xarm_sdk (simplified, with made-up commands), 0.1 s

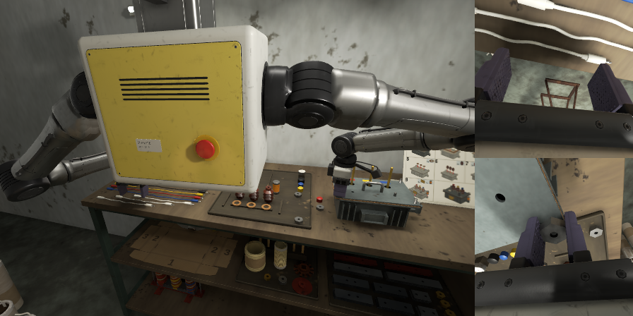R 341 -383 129, 0 0 -100, -97 25 0, 27. L 311 440 60, 0 0 -100, 0 -100 0, 94. Base. Camera -451 -207 573, 90 22 -38, 22 -97 -4
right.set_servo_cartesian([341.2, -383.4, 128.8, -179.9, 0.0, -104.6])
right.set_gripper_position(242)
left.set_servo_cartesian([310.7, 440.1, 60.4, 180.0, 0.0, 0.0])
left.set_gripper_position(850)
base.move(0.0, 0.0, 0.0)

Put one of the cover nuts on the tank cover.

right.set_servo_cartesian([341.9, -382.5, 129.9, -179.9, 0.0, -133.6])
right.set_gripper_position(1)
left.set_servo_cartesian([310.9, 440.5, 60.6, 180.0, 0.0, 0.0])
